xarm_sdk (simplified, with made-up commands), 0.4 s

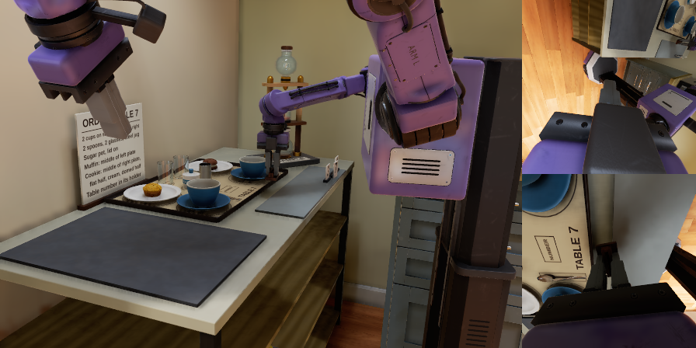R 381 -423 83, 0 0 -100, -100 2 0, 14. L 456 481 369, -7 -53 -85, -22 -82 53, 0. Base. Camera 201 1000 464, 15 -95 -26, -99 -16 2
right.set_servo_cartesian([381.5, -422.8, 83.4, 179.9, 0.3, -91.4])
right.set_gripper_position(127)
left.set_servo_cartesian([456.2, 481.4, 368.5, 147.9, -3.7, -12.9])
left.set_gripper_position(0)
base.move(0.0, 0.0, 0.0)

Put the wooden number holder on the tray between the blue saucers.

right.set_servo_cartesian([500.7, -440.4, 66.0, 179.8, 0.0, -101.6])
right.set_gripper_position(6)
left.set_servo_cartesian([457.6, 480.8, 368.1, 147.9, -3.6, -12.9])
left.set_gripper_position(3)
